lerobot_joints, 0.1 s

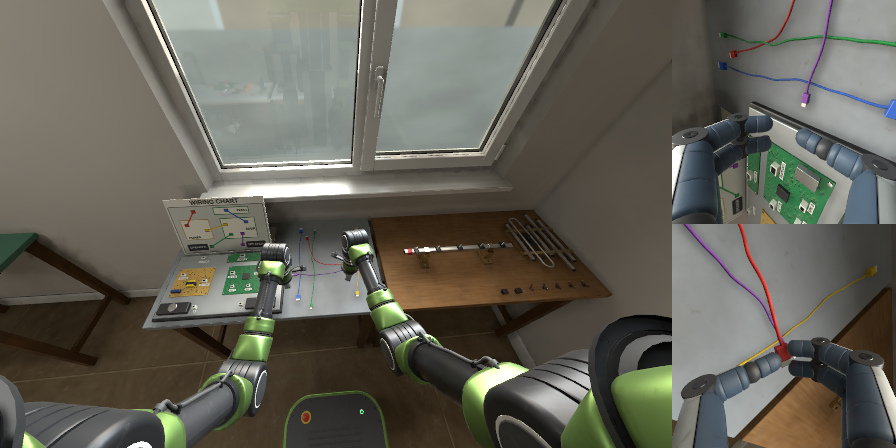R joints -13 20 76 9 -105 43, 611 -121 831, 40 -21 -89, 78 -43 45, 5, tips 0 -11 128, 12 12 131, -12 11 130. L joints -8 11 89 1 -104 11, 609 157 848, 60 1 -80, -80 -4 -60, 22, tips 0 20 129, 12 -19 131, -12 -19 131. Torso joints 664. Base. Camera 113 -6 1668, 67 -5 -74, -7 -100 0
{"right_j1.pos": -13.3, "right_j2.pos": 19.8, "right_j3.pos": 76.2, "right_j4.pos": 9.3, "right_j5.pos": -105.0, "right_j6.pos": 43.5, "right_grip.pos": 4, "right_thumb_x.pos": 0.0, "right_thumb_y.pos": -11.2, "right_thumb_z.pos": 127.9, "right_index_x.pos": 11.5, "right_index_y.pos": 11.6, "right_index_z.pos": 130.7, "right_middle_x.pos": -11.5, "right_middle_y.pos": 11.1, "right_middle_z.pos": 130.5, "left_j1.pos": -8.1, "left_j2.pos": 11.5, "left_j3.pos": 89.0, "left_j4.pos": 1.4, "left_j5.pos": -103.5, "left_j6.pos": 10.6, "left_grip.pos": 18, "left_thumb_x.pos": 0.0, "left_thumb_y.pos": 20.3, "left_thumb_z.pos": 129.4, "left_index_x.pos": 11.5, "left_index_y.pos": -19.2, "left_index_z.pos": 130.5, "left_middle_x.pos": -11.5, "left_middle_y.pos": -19.2, "left_middle_z.pos": 130.5, "t1.pos": 663.6, "forward.pos": 0.0, "left.pos": 0.0, "turn_left.pos": 0.0}

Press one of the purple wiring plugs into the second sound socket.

{"right_j1.pos": -11.4, "right_j2.pos": 21.7, "right_j3.pos": 73.8, "right_j4.pos": 5.1, "right_j5.pos": -103.7, "right_j6.pos": 29.8, "right_grip.pos": 0, "right_thumb_x.pos": 0.0, "right_thumb_y.pos": -8.2, "right_thumb_z.pos": 127.1, "right_index_x.pos": 11.5, "right_index_y.pos": 4.8, "right_index_z.pos": 126.6, "right_middle_x.pos": -11.5, "right_middle_y.pos": 5.0, "right_middle_z.pos": 126.5, "left_j1.pos": -8.4, "left_j2.pos": 19.3, "left_j3.pos": 75.1, "left_j4.pos": 2.7, "left_j5.pos": -105.9, "left_j6.pos": 12.0, "left_grip.pos": 18, "left_thumb_x.pos": 0.0, "left_thumb_y.pos": 20.3, "left_thumb_z.pos": 130.0, "left_index_x.pos": 11.5, "left_index_y.pos": -19.4, "left_index_z.pos": 130.7, "left_middle_x.pos": -11.5, "left_middle_y.pos": -19.4, "left_middle_z.pos": 130.7, "t1.pos": 663.6, "forward.pos": 0.1, "left.pos": 0.1, "turn_left.pos": 0.0}
